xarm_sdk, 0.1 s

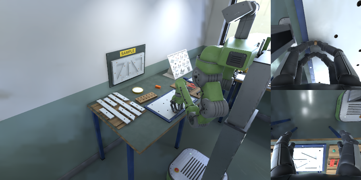R 149 -602 129, 0 0 -100, 0 100 0, 126, tips 18 -74 147, 18 74 147, -18 74 147, -18 -74 147. L 297 49 30, 0 0 -100, 99 -11 0, 5, tips 18 10 147, 18 -12 147, -18 -6 146, -18 6 146. Base. Camera -185 959 809, 63 -59 -51, -68 -73 0
right.set_servo_cartesian([149.1, -601.5, 128.9, 179.9, -0.1, 180.0])
right.set_gripper_position(850)
right.move_thumb(18.4, -73.8, 146.7)
right.move_index(18.4, 73.7, 146.7)
right.move_middle(-18.4, 73.7, 146.7)
right.move_ring(-18.4, -73.7, 146.7)
left.set_servo_cartesian([296.9, 49.2, 30.4, 179.9, -0.1, 83.8])
left.set_gripper_position(37)
left.move_thumb(18.4, 9.6, 147.3)
left.move_index(18.4, -11.9, 147.2)
left.move_middle(-18.4, -6.3, 145.9)
left.move_ring(-18.4, 6.3, 146.0)
base.move(0.0, 0.0, 0.0)

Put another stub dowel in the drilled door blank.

right.set_servo_cartesian([149.0, -601.5, 128.8, 179.9, -0.1, 180.0])
right.move_index(18.4, 73.6, 146.7)
left.set_servo_cartesian([296.8, 49.1, 30.1, 180.0, -0.1, 83.8])
left.set_gripper_position(28)
base.move(0.1, 0.0, 0.0)
